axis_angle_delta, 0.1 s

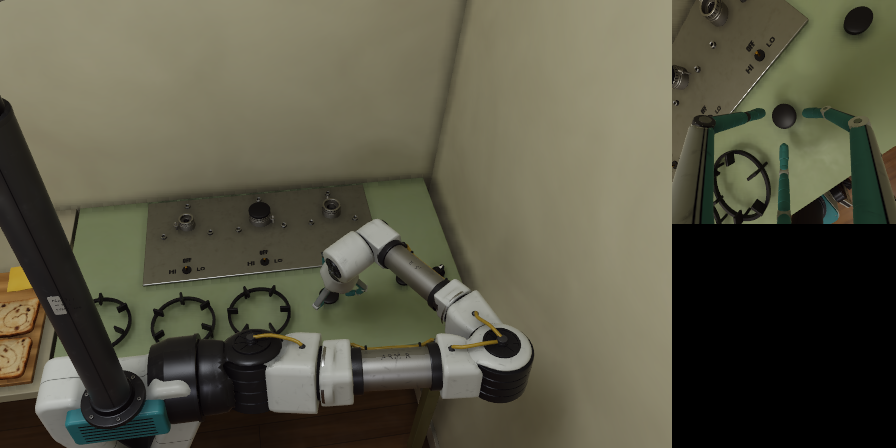R 394 -393 60, 41 3 -91, -89 -23 -40, 65, tips 0 -39 200, 34 19 200, -34 20 199. Base. Camera -443 -243 1227, 66 -12 -74, -15 -99 3

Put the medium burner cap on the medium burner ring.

position: 0.2 0.0 -0.2; rotation: -0.13 0.99 0.00 1.6; gripper: 6.5; thumb: 0.0 0.0 0.0; index: 0.0 0.0 -0.1; middle: 0.0 0.0 0.0
base: 0.0 0.0 0.0
